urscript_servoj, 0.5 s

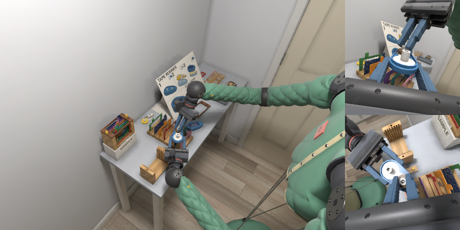R joints 30 36 -40 119 -119 85 -21, 662 -89 213, 13 48 -87, 97 -26 0, 15. L joints -2 7 -17 110 -95 48 -71, 645 -52 172, 41 -91 5, -91 -41 0, 56. Torso joints 850. Camera 373 588 1048, 30 -63 -71, -88 -47 4
servoj([0.5291, 0.6362, -0.6927, 2.0724, -2.0692, 1.4750, -0.3590]) # right
rq_move(220) # right
servoj([-0.0316, 0.1137, -0.2940, 1.9204, -1.6541, 0.8346, -1.2415]) # left
rq_move(125) # left
set_torso([0.850])

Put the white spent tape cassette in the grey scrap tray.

servoj([0.5455, 0.6311, -0.6789, 2.0864, -2.0553, 1.5044, -0.3434]) # right
rq_move(254) # right
rq_move(147) # left
